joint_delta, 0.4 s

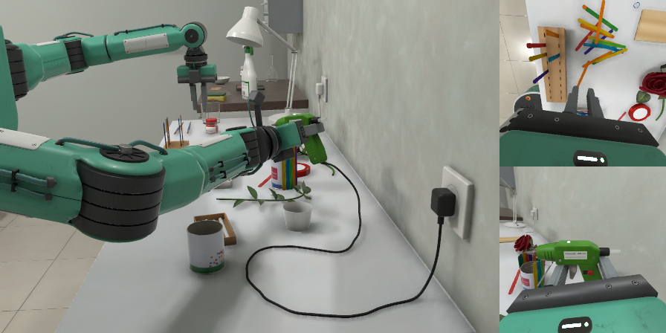R joints 76 4 -92 75 158 26 80, 734 241 182, 68 73 -3, 69 -63 37, 55. L joints 90 92 -83 94 88 -96 -93, 450 666 169, 1 4 -100, 100 -8 1, 17. Torso joints 522. Base. Camera 637 -801 438, -3 95 -30, 100 2 -4

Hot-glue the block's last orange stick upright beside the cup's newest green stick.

R500500500499500500500500 L481575509456495510433500 B500500500
